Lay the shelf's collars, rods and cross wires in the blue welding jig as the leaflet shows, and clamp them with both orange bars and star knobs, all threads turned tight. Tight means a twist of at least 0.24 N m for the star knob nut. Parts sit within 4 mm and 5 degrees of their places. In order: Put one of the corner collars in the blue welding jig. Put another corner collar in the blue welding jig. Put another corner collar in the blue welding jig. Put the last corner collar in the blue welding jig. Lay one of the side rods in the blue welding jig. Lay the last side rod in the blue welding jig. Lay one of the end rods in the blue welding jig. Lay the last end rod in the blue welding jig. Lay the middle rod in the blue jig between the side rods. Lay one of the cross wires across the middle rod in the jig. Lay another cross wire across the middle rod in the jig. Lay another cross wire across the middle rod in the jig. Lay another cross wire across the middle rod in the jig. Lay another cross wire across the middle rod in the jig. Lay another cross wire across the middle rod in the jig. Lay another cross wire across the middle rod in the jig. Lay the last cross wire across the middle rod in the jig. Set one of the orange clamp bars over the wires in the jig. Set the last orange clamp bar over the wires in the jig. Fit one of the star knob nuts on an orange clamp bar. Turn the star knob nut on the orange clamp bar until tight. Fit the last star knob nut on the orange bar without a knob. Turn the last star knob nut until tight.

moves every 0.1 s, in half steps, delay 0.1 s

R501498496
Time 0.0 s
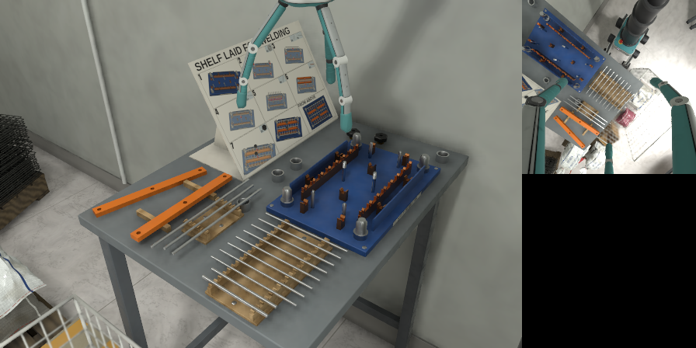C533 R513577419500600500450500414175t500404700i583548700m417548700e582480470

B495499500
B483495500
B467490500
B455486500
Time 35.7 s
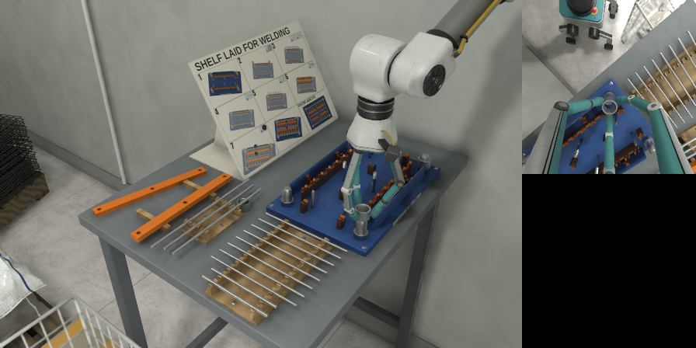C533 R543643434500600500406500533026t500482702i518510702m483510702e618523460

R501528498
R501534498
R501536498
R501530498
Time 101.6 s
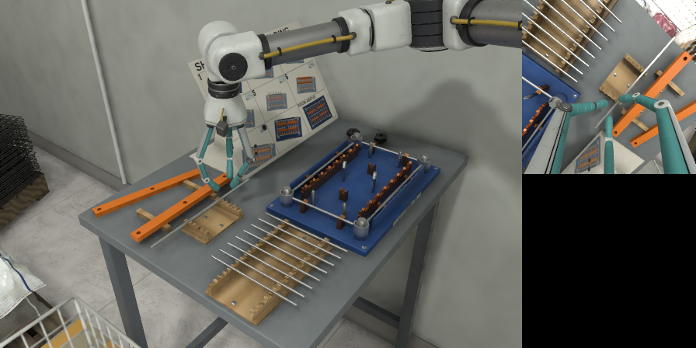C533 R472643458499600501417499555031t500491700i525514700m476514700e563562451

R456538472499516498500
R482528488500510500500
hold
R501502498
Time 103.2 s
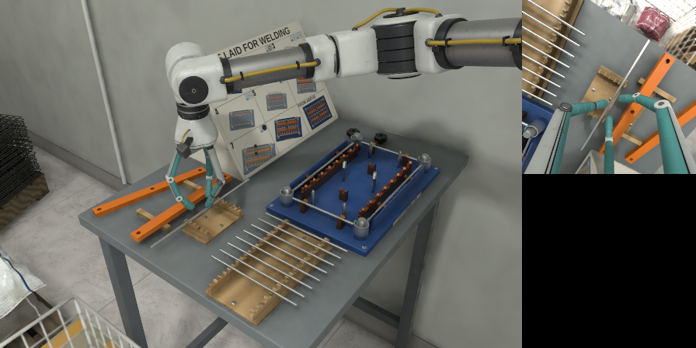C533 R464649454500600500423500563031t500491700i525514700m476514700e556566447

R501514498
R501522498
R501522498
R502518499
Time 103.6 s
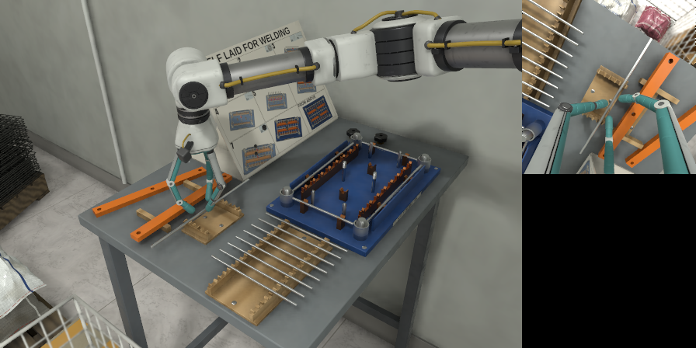C533 R464653454500600500423500563031t500491700i525514700m476514700e556568446

R504512499
R504506499
hold
hold
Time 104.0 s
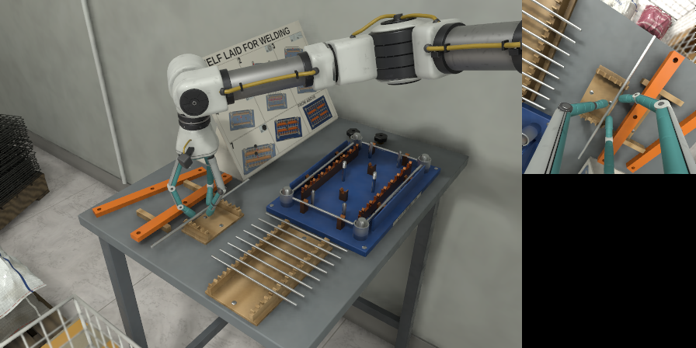C533 R464655454500600500423500563031t500491700i525514700m476514700e556568446

hold
Rt500505498i497498500m503498500
hold
Rt500505498m503498500
Rt500505498i497498500m503498500
hold
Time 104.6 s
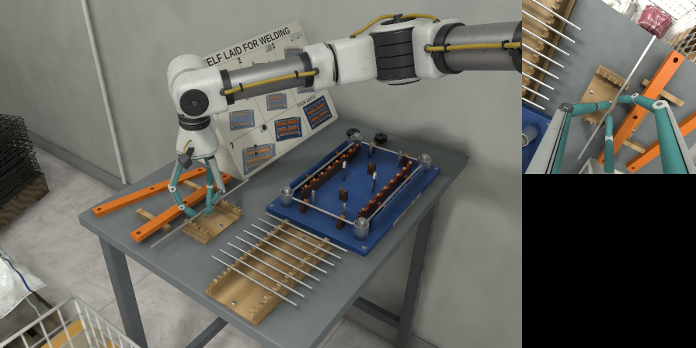C533 R464655454500600500423500563024t500496698i522513700m478513700e556568446

Rt500505498i497498499m504497499
Ri496497499
Rt500505498m503496499
Ri497496499
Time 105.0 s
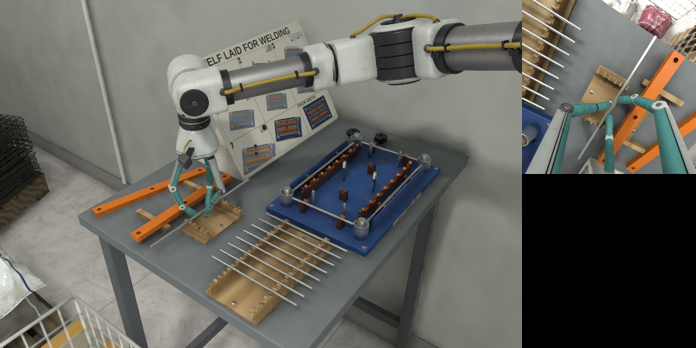C533 R464655454500600500423500563021t500497697i520513700m480513700e556568446

Ri498495499m502496499
hold
hold
R503480497
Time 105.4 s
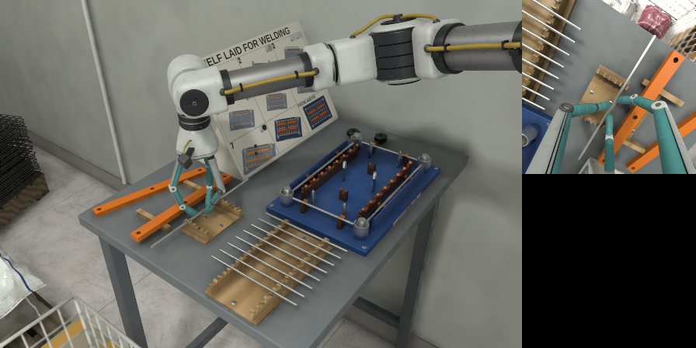C533 R464655454500600500423500563020t500497697i520512700m480512700e556568446

R503464497
R501438498
R504426499
R513430501
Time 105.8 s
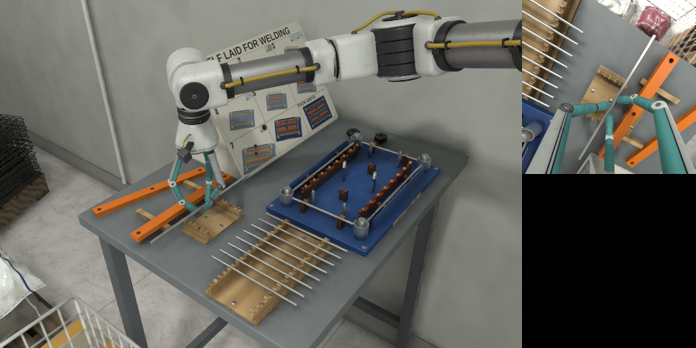C533 R464649455500600500423500563020t500497697i520512700m480512700e557566447

R532448504498500499500
R566468516
R598478526497500497500
R627486535497500497500
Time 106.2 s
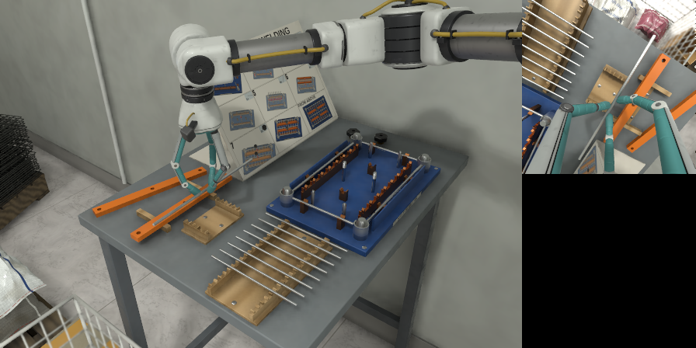C533 R471641456501600500423501563020t500497697i520512700m480512700e565561453

R644490537497500495500
R651494539497500495500
R651496539495500495500
R651496539494500493500
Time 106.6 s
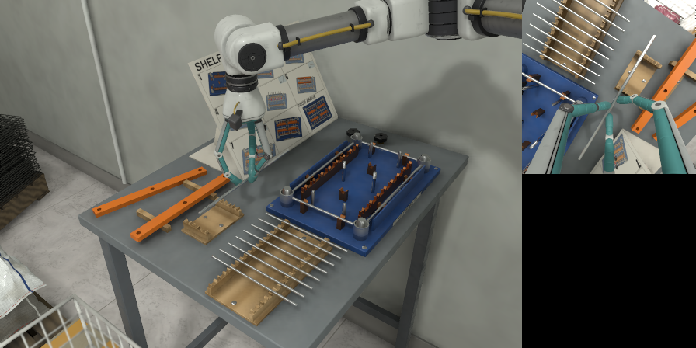C533 R494640463503600498423503563020t500497697i520512700m480512700e586548461

R653496539494500493500
R651496539494500493500e596410504
R651496539494500493500e588414496
R648496538e580422489
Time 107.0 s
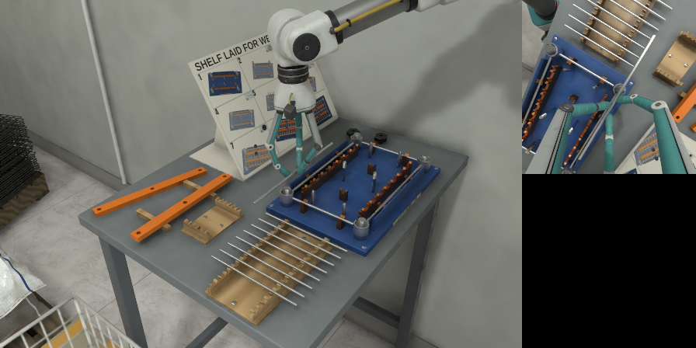C533 R520640469506600495423508563020t500497697i520512700m480512700e604530462

R642500537497500495500e573428485
R622510532
R595524525497500497500
R562540515
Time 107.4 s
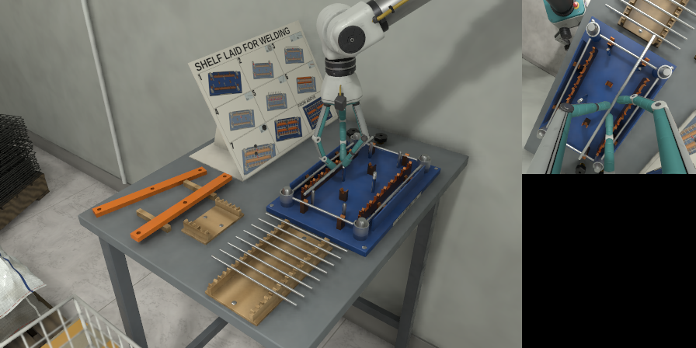C533 R544641475508599493423511563020t500497697i520512700m480512700e615519460

R533546508499500496500
R515534502
hold
R501502498
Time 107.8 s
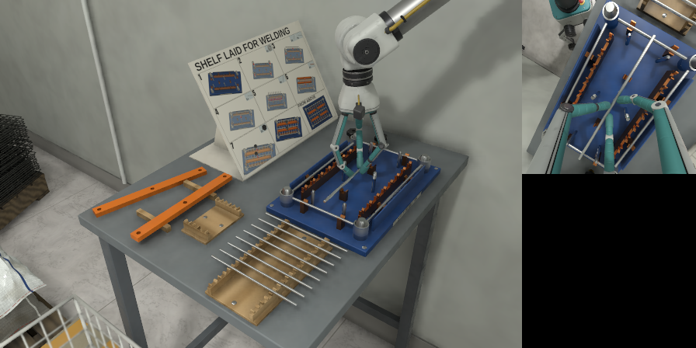C533 R550648477510599492423513563020t500497697i520512700m480512700e614520460

hold
hold
hold
hold
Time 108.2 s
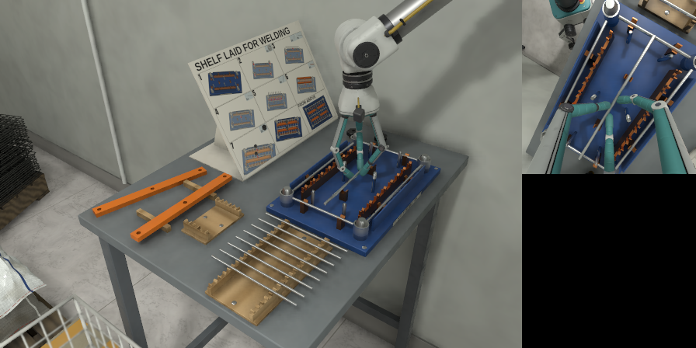C533 R550648477510599492423513563020t500497697i520512700m480512700e614520460

R499496496
hold
R499498496
hold
hold
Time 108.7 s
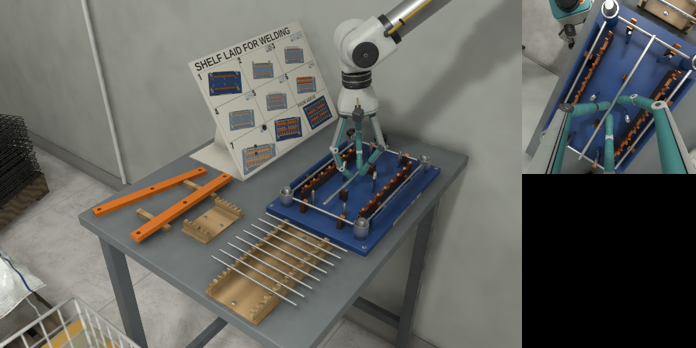C533 R549648477510599492423513563020t500497697i520512700m480512700e614520460

R503502497501502502500
R503508497
R505512497
R503514497500502500500
R501512498
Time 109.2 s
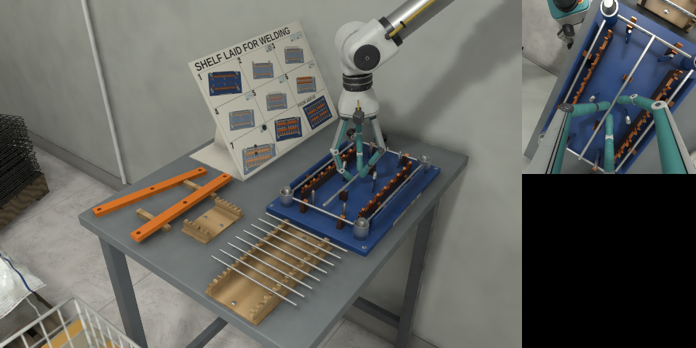C533 R550650477509599492423512563020t500497697i520512700m480512700e613521460

hold
R501502498
hold
hold
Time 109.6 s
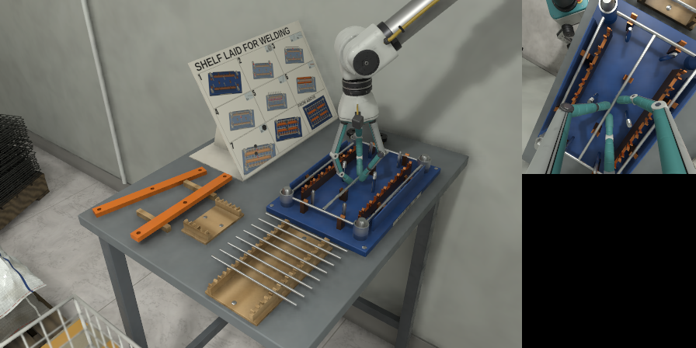C533 R550652477510599492424512564020t500497697i520512700m480512700e613522460

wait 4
R502496499
hold
hold
hold
Rt500495502i502501500m498501500
hold
Rt500495502
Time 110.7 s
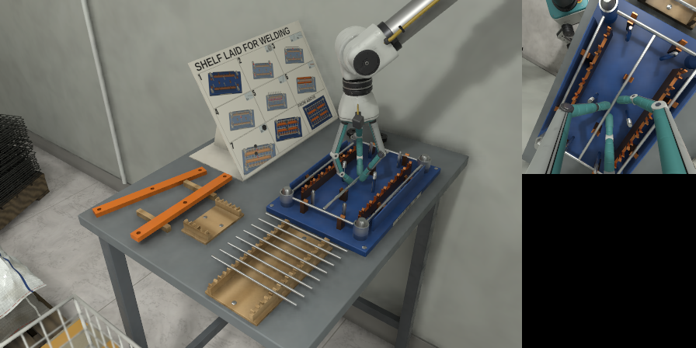C533 R550652477510599492424512564023t500495698i521512700m479513700e613521460

Rt500496501i502501500m498501500
Ri502501500m498501500
Rt500497500i502501500m498501500
Rt500499500i502501500
